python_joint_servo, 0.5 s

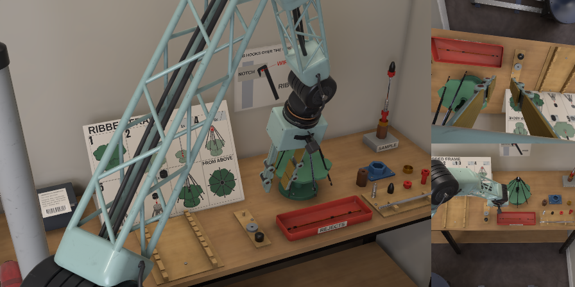R joints -37 46 106 36 27 -83, 610 548 146, -8 27 -96, -100 3 9, 44. Torso joints 162. Camera 8 -562 1036, 31 80 -52, 93 -37 -1
arm.servo_j([-0.645, 0.796, 1.850, 0.622, 0.471, -1.441])
arm.gripper.move(0.044)
torso.move(0.162)

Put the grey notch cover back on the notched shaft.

arm.servo_j([-0.810, 0.857, 1.896, 0.055, 0.382, -0.796])
